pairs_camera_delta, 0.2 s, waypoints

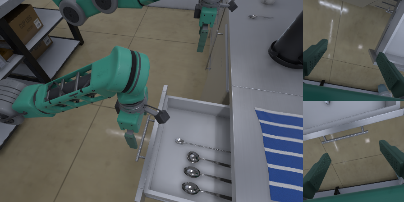R -40 82 526, 4 57 82, -22 80 -55, 104. L 198 -244 681, 3 57 82, -22 80 -55, 104. Base. Camera 685, -3 -57 -82

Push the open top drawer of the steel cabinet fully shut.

R: position x=-2 y=+1 z=+0 rotation rx=+0.0 ry=-0.1 rz=+0.0 | L: position x=-2 y=+1 z=+0 | base forward=+16 left=+13 turn_left=+0.0
